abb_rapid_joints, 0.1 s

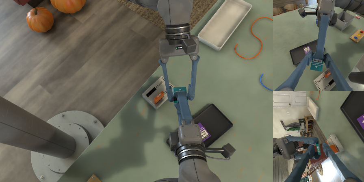R joints 55 4 -31 52 -119 99 -16, 638 81 144, -13 90 -41, 9 -40 -91, 27. L joints 57 35 -48 84 -113 85 -73, 634 98 152, 16 -70 -69, -99 -16 -6, 39. Camera 577 -141 759, -11 36 -93, 99 12 -7
T_ROB_R: MoveAbsJ [55.3,4.4,-31.3,52.5,-118.8,99.1,-16.1], vmax, fine, tool0;
T_ROB_R: g_MoveTo 26.5;
T_ROB_L: MoveAbsJ [57.3,35.4,-47.9,84.2,-113.2,85.5,-72.9], vmax, fine, tool0;
T_ROB_L: g_MoveTo 38.6;

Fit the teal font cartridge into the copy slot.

T_ROB_R: MoveAbsJ [55.1,3.8,-31.4,52.4,-118.9,98.4,-15.8], vmax, fine, tool0;
T_ROB_L: g_MoveTo 32.2;
